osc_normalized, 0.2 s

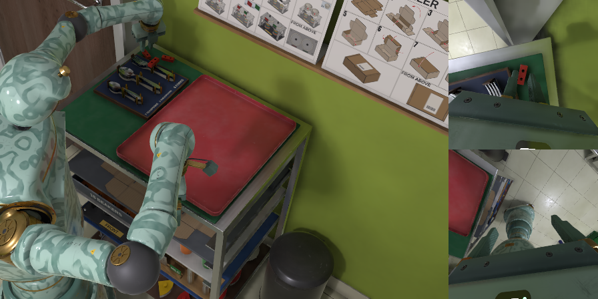R 387 -142 1151, 0 0 -100, 0 -100 0, 110. L 391 725 914, -10 24 -96, 94 34 -1, 21. Base. Camera 300 -908 2225, 17 64 -75, 98 -17 7

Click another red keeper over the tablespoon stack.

[0.000, 0.000, 0.000, 0.000, 0.000, 0.000, -1.00, -0.005, -0.003, -0.034, -0.001, 0.000, 0.013, 0.61, 0.000, 0.000, 0.000]
